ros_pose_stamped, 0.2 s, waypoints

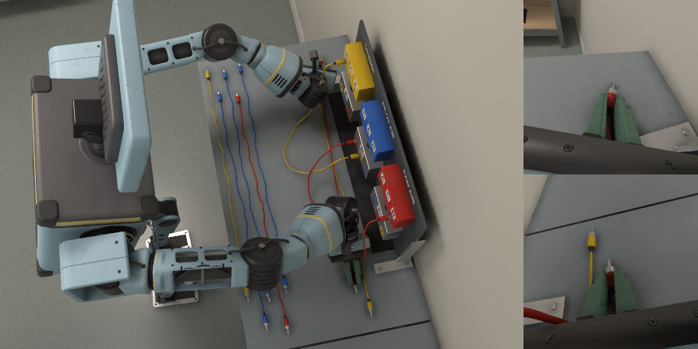R 624 -327 16, 3 -81 -58, -100 -4 -1, 11. L 685 356 16, 32 75 -58, 92 -39 0, 11. Base. Camera 375 -564 1553, 3 36 -93, 98 -18 -3
right_pose: {position: {x: 0.6236, y: -0.3266, z: 0.0158}, orientation: {x: 0.639, y: -0.620, z: 0.331, w: 0.314}}
right_gripper: {position: 0.0112}
left_pose: {position: {x: 0.6851, y: 0.3559, z: 0.0164}, orientation: {x: -0.742, y: -0.489, z: -0.382, w: 0.255}}
left_gripper: {position: 0.0113}
base: {forward: 0.0000, left: 0.0000, turn_left: 0.000}

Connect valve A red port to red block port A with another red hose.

right_pose: {position: {x: 0.6234, y: -0.3259, z: 0.0293}, orientation: {x: 0.641, y: -0.617, z: 0.333, w: 0.312}}
right_gripper: {position: 0.0000}
left_pose: {position: {x: 0.6695, y: 0.3560, z: 0.0219}, orientation: {x: -0.744, y: -0.485, z: -0.384, w: 0.253}}
left_gripper: {position: 0.0003}
base: {forward: -0.0002, left: 0.0000, turn_left: 0.000}
